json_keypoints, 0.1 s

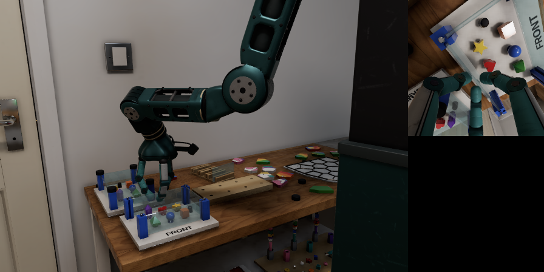R 398 142 58, -7 11 -99, -32 94 13, 15, tips 0 -17 153, 14 8 152, -14 8 152. Base. Camera -283 516 381, 77 -60 -22, -62 -78 -3
{"arm": {"points": [406.1, 128.8, 176.6, 403.5, 125.4, 55.4, 392.0, 158.7, 59.9], "thumb": [0.0, -16.6, 152.7], "index": [13.5, 7.8, 152.3], "middle": [-13.8, 8.0, 152.5]}, "base": [0.0, 0.0, 0.000]}

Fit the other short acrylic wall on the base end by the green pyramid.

{"arm": {"points": [405.8, 127.9, 182.4, 403.3, 124.0, 61.1, 391.5, 158.4, 65.8], "thumb": [0.0, -17.2, 153.0], "index": [14.0, 8.3, 152.4], "middle": [-14.8, 8.9, 152.9]}, "base": [-0.1, 0.0, 0.000]}
